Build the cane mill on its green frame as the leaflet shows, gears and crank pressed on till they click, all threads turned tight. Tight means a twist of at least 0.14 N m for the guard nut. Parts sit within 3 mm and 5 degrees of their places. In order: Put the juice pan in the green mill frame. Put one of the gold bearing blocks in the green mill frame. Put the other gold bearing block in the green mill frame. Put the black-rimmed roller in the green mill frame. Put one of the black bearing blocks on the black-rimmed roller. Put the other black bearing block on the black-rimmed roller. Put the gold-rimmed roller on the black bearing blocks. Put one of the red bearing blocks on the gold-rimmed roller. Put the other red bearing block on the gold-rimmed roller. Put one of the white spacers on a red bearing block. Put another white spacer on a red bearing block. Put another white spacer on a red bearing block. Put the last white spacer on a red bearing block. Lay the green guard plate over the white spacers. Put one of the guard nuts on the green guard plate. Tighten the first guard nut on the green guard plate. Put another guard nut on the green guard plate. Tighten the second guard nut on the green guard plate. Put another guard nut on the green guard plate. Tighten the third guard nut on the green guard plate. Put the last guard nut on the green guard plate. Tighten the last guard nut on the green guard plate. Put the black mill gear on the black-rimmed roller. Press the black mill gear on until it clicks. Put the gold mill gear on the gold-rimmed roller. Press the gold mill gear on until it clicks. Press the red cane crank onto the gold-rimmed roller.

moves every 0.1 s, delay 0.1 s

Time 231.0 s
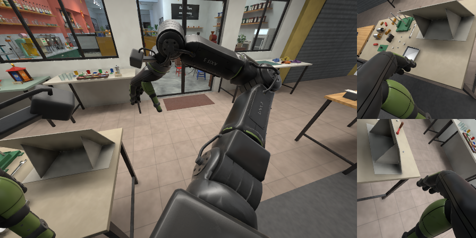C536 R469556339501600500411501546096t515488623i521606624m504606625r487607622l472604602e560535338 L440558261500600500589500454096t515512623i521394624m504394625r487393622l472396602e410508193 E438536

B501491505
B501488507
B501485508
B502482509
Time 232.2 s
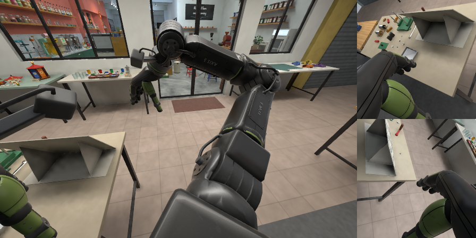C536 R469556340501600500411501546096t515488623i521606624m504606625r487607622l472604602e561536339 L440558262500600500589500454096t515512623i521394624m504394625r487393622l472396602e411508194 E438536

B505461521
B506459522
B505457523
B505455525
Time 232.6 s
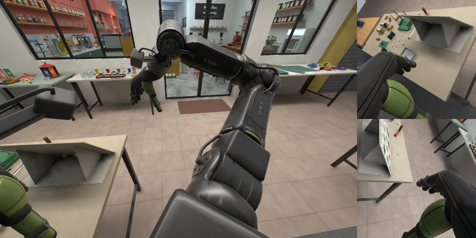C536 R469556340501600500411501546096t515488623i521606624m504606625r487607622l472604602e561536338 L440558262500600500589500454096t515512623i521394624m504394625r487393622l472396602e411508194 E438536

B506454526
B507451527
B506449527
B506447529
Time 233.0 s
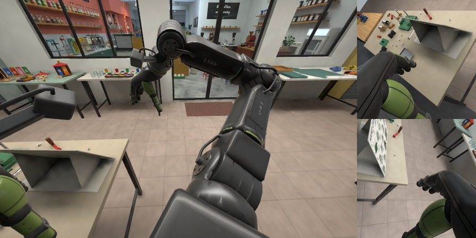C536 R469556340501600500411501546096t515488623i521606624m504606625r487607622l472604602e560536338 L440558262500600500589500454096t515512623i521394624m504394625r487393622l472396602e411508194 E438536

B507447530
B507446530
B507444530
B508443531
